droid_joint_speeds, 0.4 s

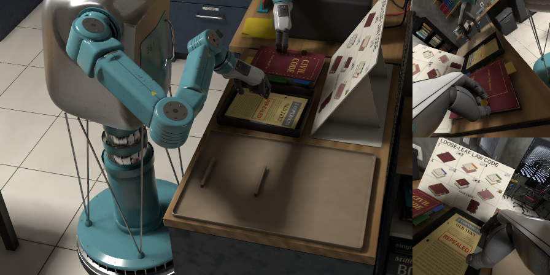R joints 76 31 -82 131 31 -89 104, 436 -21 103, 2 33 -94, 100 -6 0, 37, tips 15 11 124, 15 82 126, 6 43 74. L joints 87 79 -97 106 113 -47 -55, 434 331 45, -1 1 -100, -38 92 2, 13, tips 15 -34 124, 24 -61 126, 6 -62 125. Torso joints 254. Base. Camera 806 -1446 1143, -27 73 -63, 95 30 -5

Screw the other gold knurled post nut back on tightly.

[0.00, 0.00, 0.00, 0.00, 0.00, 0.00, 0.00, 0.62, 0.000, 0.000, 0.000, 0.000, 0.000, 0.000, 0.000, 0.000, 0.000, 0.09, -0.52, 0.02, -0.72, 0.58, -1.10, -1.73, 1.00, 0.000, -0.018, -0.005, -0.001, 0.011, -0.003, -0.002, 0.009, -0.003, 0.000, 0.000, 0.000, 0.000]
